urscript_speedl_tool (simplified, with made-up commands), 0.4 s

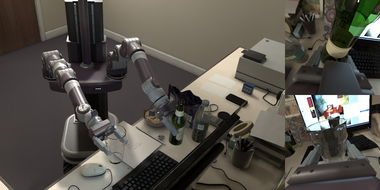R -68 860 852, 67 15 -73, -74 0 -68, 80. L 200 845 951, 59 53 -61, -73 1 -69, 65. Camera 992, 3 58 81, 100 -4 0

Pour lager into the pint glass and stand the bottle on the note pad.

right: speedl(in_tool([0.000, 0.000, 0.000, 0.00, 0.00, 0.00]), a=5)
right: rq_move(65)
left: speedl(in_tool([0.000, 0.000, 0.000, 0.00, 0.00, 0.00]), a=5)
left: rq_move(107)
